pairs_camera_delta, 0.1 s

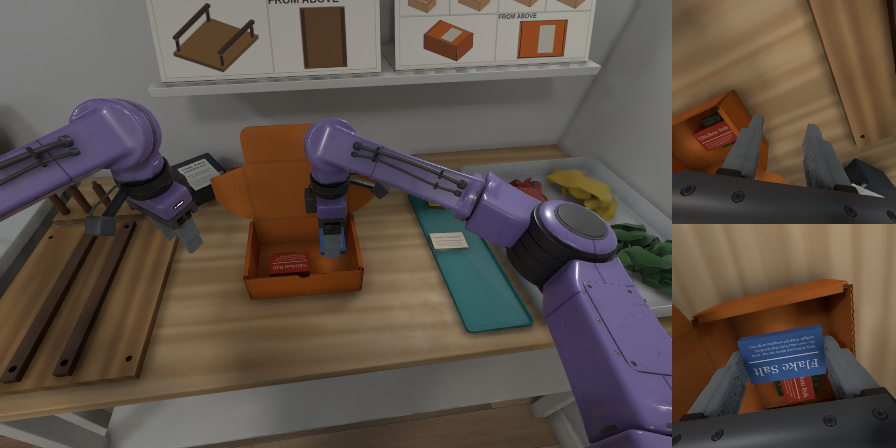R -10 24 642, 0 70 71, 7 71 -70, 77. L -264 22 547, -1 63 77, -87 -38 31, 43. Base. Head -7 46. Camera 1398, 0 -70 -72

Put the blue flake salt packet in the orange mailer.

R: position x=-11 y=+40 z=+41 rotation rx=+0.4 ry=-1.3 rz=-1.2 grip=-15 | L: position x=+1 y=+0 z=+0 | base forward=+0 left=+0 turn_left=+0.0 | head pan=-0.1 tilt=+0.0
